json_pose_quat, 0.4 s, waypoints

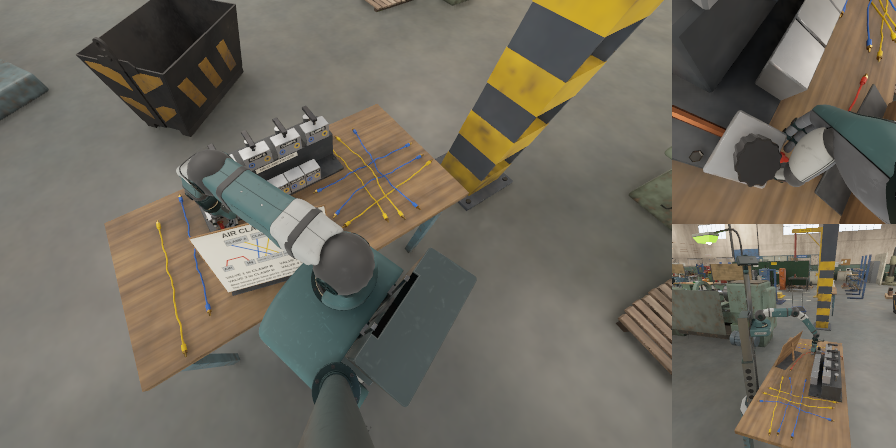R 638 52 881, 21 49 -84, -53 -67 -52, 30, tips 16 24 124, 21 70 125, 4 69 125. Base. Head -51 63. Camera -21 124 1811, 28 -35 -89, -78 -62 0
{"arm": {"position": [0.638, 0.052, 0.881], "rotation": [0.278, -0.913, 0.297, -0.025], "gripper": 0.030, "thumb": [0.016, 0.024, 0.124], "index": [0.021, 0.070, 0.125], "middle": [0.004, 0.069, 0.125]}, "base": [0.000, 0.000, 0.000], "head": [-0.897, 1.100]}

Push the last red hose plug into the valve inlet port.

{"arm": {"position": [0.617, 0.048, 0.905], "rotation": [0.278, -0.912, 0.301, -0.027], "gripper": 0.028, "thumb": [0.016, 0.025, 0.124], "index": [0.021, 0.069, 0.125]}, "head": [-0.896, 1.100]}
